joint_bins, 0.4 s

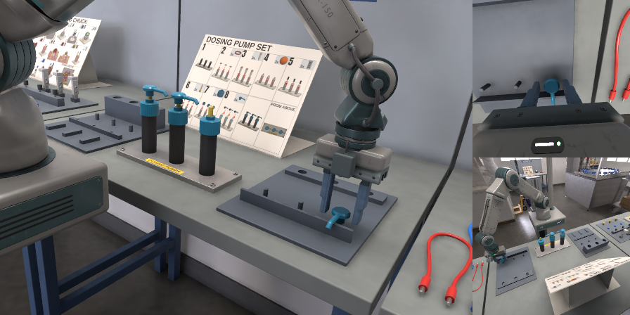R joints 50 46 -4 93 4 42 -55, 396 -446 34, -1 0 -100, -2 -100 0, 46. Torso joints 562. Base. Camera -199 -610 339, 78 51 -36, 57 -82 8

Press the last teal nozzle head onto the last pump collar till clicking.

128 128 128 128 128 128 128 47 128 128 128 128
